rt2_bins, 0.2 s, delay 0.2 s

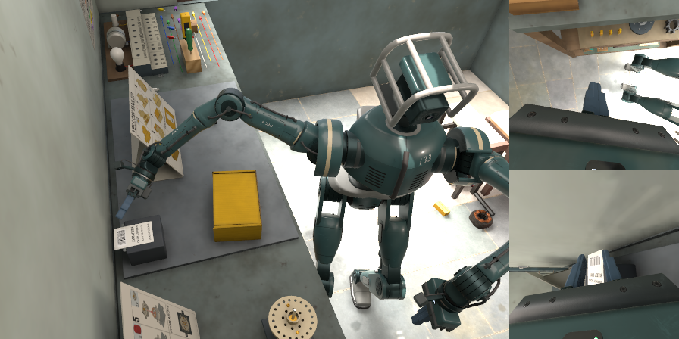R 262 -829 121, 84 -37 -38, -51 -35 -79, 30. L 523 15 125, 1 -26 -97, -100 -2 -1, 0. Base. Camera 969 -390 1148, -67 -3 -74, -7 100 2

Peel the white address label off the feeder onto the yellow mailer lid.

0 129 127 123 132 124 130 185 128 128 128 128 128 128 255 128 128 128
